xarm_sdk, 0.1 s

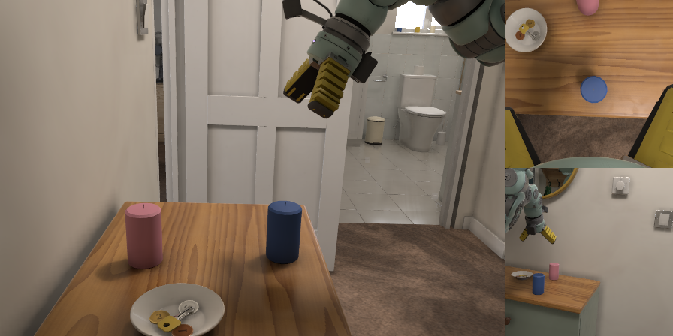R 126 334 240, -8 49 -87, 99 16 0, 87. Camera -491 423 340, 95 -3 -30, -2 -100 3
arm.set_servo_cartesian([126.3, 333.7, 240.2, -179.8, -29.9, 99.1])
arm.set_gripper_position(848)

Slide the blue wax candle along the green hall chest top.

arm.set_servo_cartesian([126.7, 333.7, 238.1, -179.8, -29.9, 99.1])
